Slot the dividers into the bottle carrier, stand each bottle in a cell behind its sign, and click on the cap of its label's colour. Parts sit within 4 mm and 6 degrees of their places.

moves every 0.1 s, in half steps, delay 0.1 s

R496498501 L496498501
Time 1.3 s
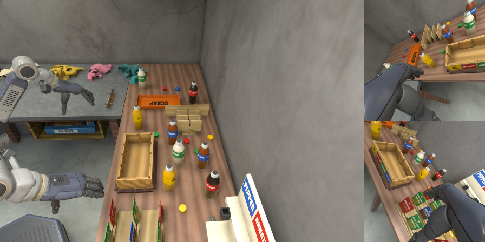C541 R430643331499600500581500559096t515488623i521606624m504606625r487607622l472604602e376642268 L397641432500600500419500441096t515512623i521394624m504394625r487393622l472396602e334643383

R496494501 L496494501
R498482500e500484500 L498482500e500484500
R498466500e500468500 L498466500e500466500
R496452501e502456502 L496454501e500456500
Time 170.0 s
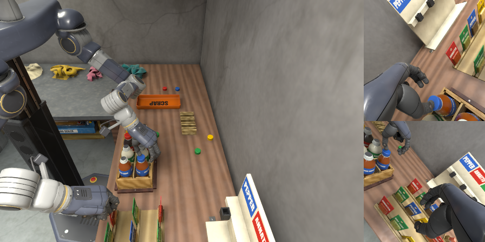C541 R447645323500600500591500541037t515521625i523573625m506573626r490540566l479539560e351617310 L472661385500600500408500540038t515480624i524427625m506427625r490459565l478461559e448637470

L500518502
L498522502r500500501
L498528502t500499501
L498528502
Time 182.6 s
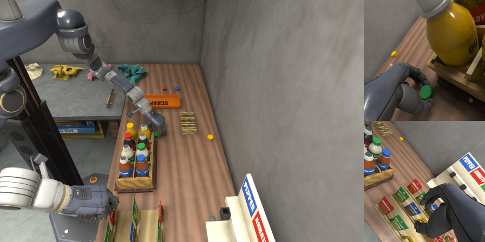C541 R447645323500600500591500541037t515521625i523573625m506573626r490540566l479539560e351616310 L474702457500600500409500540028t515475625i523433626m507431625r490460566l479461560e394647524

Lt500498499i500501500m500505500
Lt500493498i500503499m500502499
L498504502t501487497i499505498m500503498r500499498l500500498
Lt502481495i499507498m499505497r500500497l501500497
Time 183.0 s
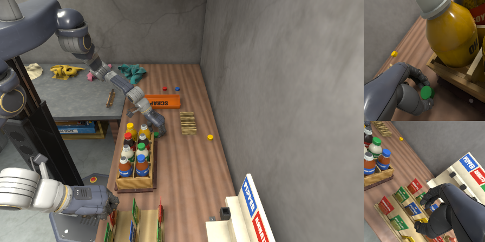C541 R447645323500600500591500541037t515521625i523573625m506573626r490540566l479539560e351616310 L474702457500600500409500541025t515475625i524435626m507434625r490460566l479461560e394647524

hold
L500500502i499507498r500500497l501499497
L500486502t502484496m500506498r500500497
L500466502500502500500i499508498l500500498
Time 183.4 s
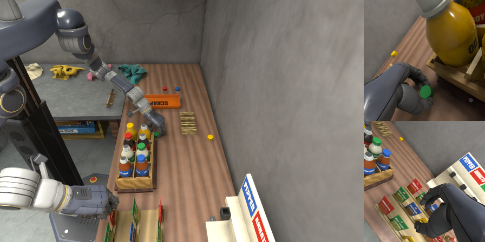C541 R447645323500600500591500541037t515521625i523573625m506573626r490540566l479539560e351617310 L474702457500600500409500540023t515473624i524435625m506434625r491460562l479460556e394647524

L498438502500506500500t501485496r500500497l500500498
L496416501500508500500
L496402499500510500500r499499497l500499498
L497396496498510500500
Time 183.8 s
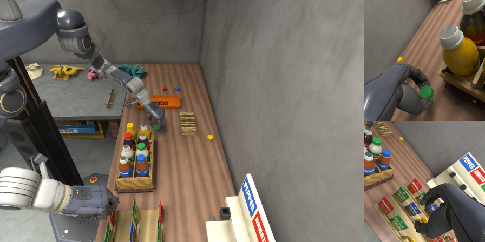C541 R447645323500600500591500541037t515521625i523573625m506573626r490540566l479539560e351616310 L474687457500600500410500545023t514473624i524435626m506434625r491460559l479460553e397645527

L491398485498510500500
L484402470500512500500t502485496r500499499l500499499
L477414451500512500500
L469430434500510500500
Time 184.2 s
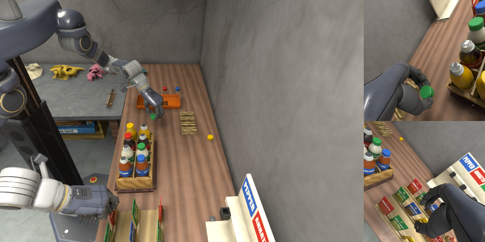C541 R447645323500600500591500541037t515521625i523573625m506573626r490540566l479539560e351616310 L472665453500600500415500552023t514473624i524435626m506434625r490459557l478459552e407641529

L463452419500510500500r500498499l500500499e586496462
L459472410500512500500e586496449
L456486406500512500500e578502437
L456494404500510500500e570504426
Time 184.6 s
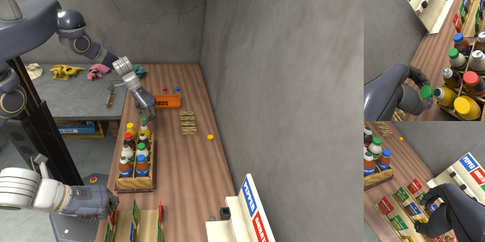C541 R447645323500600500591500541037t515521625i523573625m506573626r490540566l479539560e351617310 L463656434500600500419500559023t514473624i524435626m506434625r490457556l478458551e425640520

L456500404500510500500e562502419
L456504404500512500500e554500417
L457508410498512498500e544498421
L461512420498510498500e532498429
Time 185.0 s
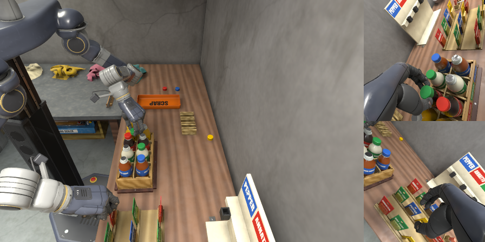C541 R447645323500600500591500541037t515521625i523573625m506573626r490540566l479539560e351616310 L454656413500600501424499565023t514473624i524435626m506434625r490457556l478458551e440640503

L473514444500506500500
L484516468500504500500
L490512488
L496504499498502500500
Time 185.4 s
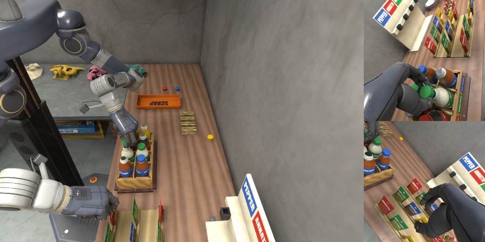C541 R447645323500600500591500541037t515521625i523573625m506573626r490540566l479539560e351616310 L449660402500600501427500569023t514473624i524435626m506434625r490457556l478458551e444640491

hold
L498498502
hold
L496504503496500501500
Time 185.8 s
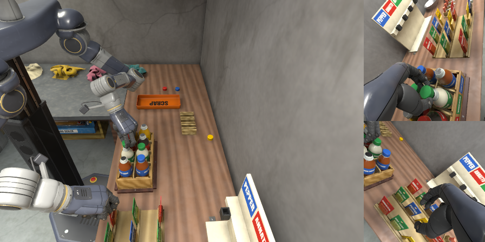C541 R447645323500600500591500541037t515521625i523573625m506573626r490540566l479539560e351617310 L449660402500600500428500569023t514473624i524435626m506434625r490457556l478458551e444641491

L496510503494500501500
L497516505
L497520505496500501500t502489497i499507498m500505498
L498520502t501496499i500502499m500502499
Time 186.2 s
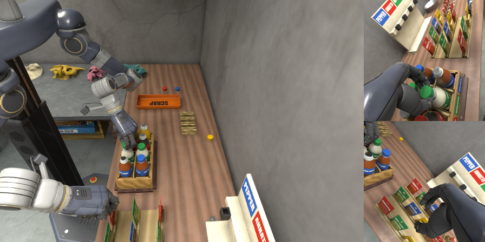C541 R447645323500600500591500541037t515521625i523573625m506573626r490540566l479539560e351617310 L449663402499600497428501569023t514473624i524435626m506434625r490457556l478458551e441642493

L498516502t500501500i500499500m500499500
L498510502t500502500i500497500m500498500
Lt500503500i500497500m500497500
L500498502t500504500i500496500m500496500
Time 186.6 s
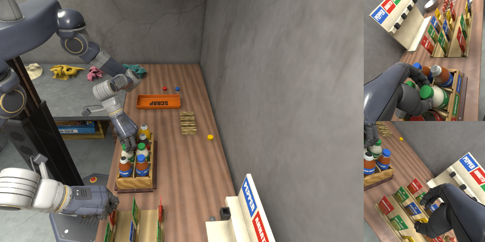C541 R447645323500600500591500541037t515521625i523573625m506573626r490540566l479539560e351617310 L448666402499600496428502569028t514475624i524433625m506432625r490457556l478458551e439644495

L500494502t500504500i500494500m500495500r500502504l501501504
L498486502m500497500l500501503
L498478502i500498500r500502506l501502505
L500478500502500500500l500501503
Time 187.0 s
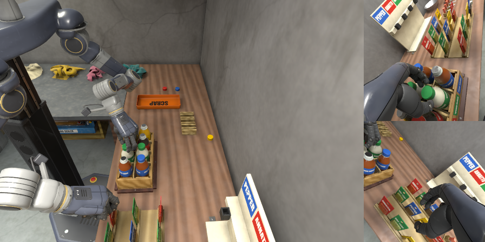C541 R447645323500600500591500541037t515521625i523573625m506573626r490540566l479539560e351617310 L449664402499600496428502569037t514479624i524427625m506427625r490459559l478460554e439644495

L505480495r500500504l500500503
L514486487502500500500t501500500r500500502l500500503
L519494482504500499500r500500502l501500502
L519500484504500497500r500500502
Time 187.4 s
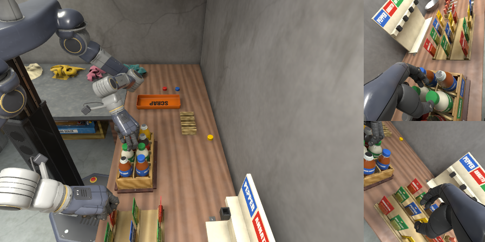C541 R447645323500600500591500541037t515521625i523573625m506573626r490540566l479539560e351617310 L451660400499600498428500569037t515479624i524427625m506427625r490459564l478461558e443641491

L514506489l501500501
L505512495e504496499
L500518500500500500500
L498524502
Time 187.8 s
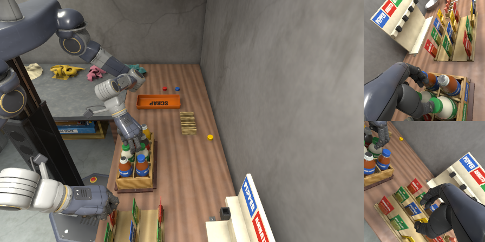C541 R447645323500600500591500541037t515521625i523573625m506573626r490540566l479539560e351617310 L454661397500600499428500569038t515480624i524427625m506427625r490459566l479461559e445640488

L498528502
L498530502
hold
hold
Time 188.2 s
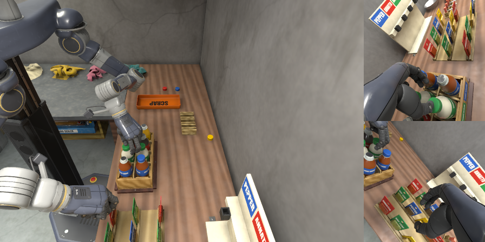C541 R447645323500600500591500541037t515521625i523573625m506573626r490540566l479539560e351616310 L454662397499600500428499569038t514480623i524427625m506427625r490459566l479461559e445639488

L499512504
L499492506t502499502
L504464520497494496500
L508440543497490496500t500503500i500497500m500497500
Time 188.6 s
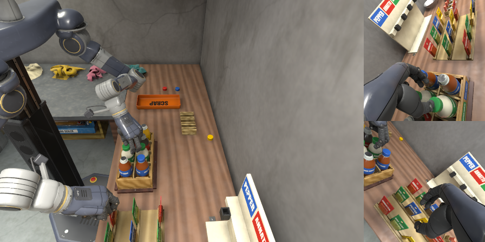C541 R447645323500600500591500541037t515521625i523573625m506573626r490540566l479539560e351617310 L454660398499600501427499569037t515479625i524427625m506427625r490459566l479461559e446639488

L514454573498488498500e495492548
L522484598500486498500e470506579
L526508605500486500500e444518590
L526518605500486500500e429520588
